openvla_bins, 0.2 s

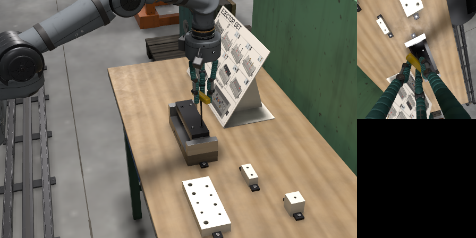R 72 -66 1454, 2 83 56, -85 31 -42, 26. Base. Camera 966, -2 -83 -56

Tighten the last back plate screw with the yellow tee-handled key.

129 129 126 130 199 176 0 128 128 128
